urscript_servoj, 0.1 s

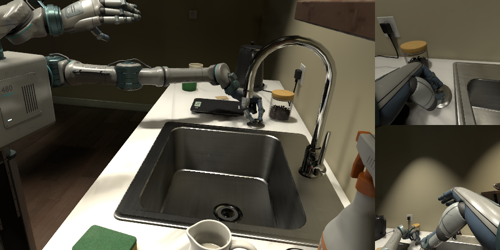R joints 141 56 79 129 39 36 -68, 452 46 1276, 35 84 -42, 77 0 64, 93, tips 15 -10 122, 21 103 119, 4 105 123, -13 105 119, -28 101 98. L joints 92 2 -85 41 -72 62 157, 789 421 936, 38 -45 -81, -78 -62 -3, 14, tips 15 -32 122, 23 -61 123, 6 -62 123, -8 -28 65, -17 -31 57. Torso joints 725. Camera 862 -611 1335, -29 87 -40, 94 33 4
servoj([2.4564, 0.9836, 1.3767, 2.2515, 0.6777, 0.6230, -1.1881]) # right
rq_move(0) # right
set_thumb([0.015, -0.010, 0.122]) # right
set_index([0.021, 0.103, 0.119]) # right
set_middle([0.004, 0.105, 0.123]) # right
set_ring([-0.013, 0.105, 0.119]) # right
set_little([-0.028, 0.101, 0.098]) # right
servoj([1.6079, 0.0296, -1.4875, 0.7095, -1.2615, 1.0823, 2.7419]) # left
rq_move(216) # left
set_thumb([0.015, -0.032, 0.122]) # left
set_index([0.023, -0.061, 0.123]) # left
set_middle([0.006, -0.062, 0.123]) # left
set_ring([-0.008, -0.028, 0.065]) # left
set_little([-0.017, -0.031, 0.057]) # left
set_torso([0.725])

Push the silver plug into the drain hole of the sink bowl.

servoj([2.4563, 0.9824, 1.3759, 2.2512, 0.6764, 0.6232, -1.1870]) # right
servoj([1.6826, 0.0445, -1.3003, 0.7089, -1.4117, 1.0136, 2.7211]) # left
rq_move(255) # left
set_thumb([0.015, -0.041, 0.119]) # left
set_index([0.023, -0.058, 0.122]) # left
set_middle([0.006, -0.056, 0.120]) # left
set_ring([-0.008, -0.029, 0.064]) # left
set_little([-0.016, -0.031, 0.058]) # left
